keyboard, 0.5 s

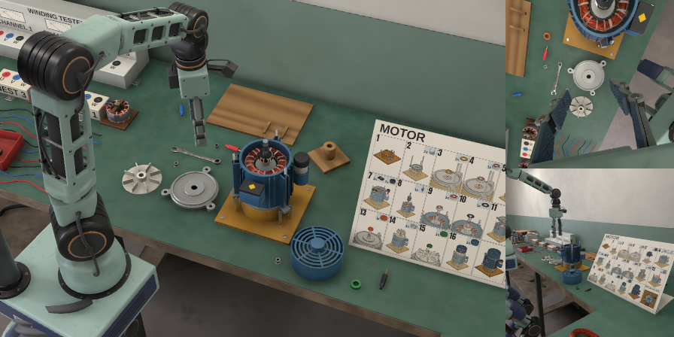R -146 1126 1198, 1 100 0, 17 0 -99, 75. Camera 1358, -2 73 69, 100 2 0

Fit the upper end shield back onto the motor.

> a21 f126 w6 e2 z57
